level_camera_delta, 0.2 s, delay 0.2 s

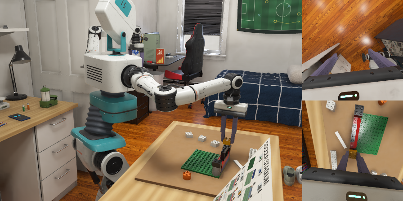R 340 504 1147, 0 100 -1, -88 0 47, 30. L -108 343 2104, 0 100 0, 62 0 -79, 128. Base. Camera 610, 0 28 96, 100 -1 0

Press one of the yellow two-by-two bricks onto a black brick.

R500507500500500500470 L500500500 B500500500
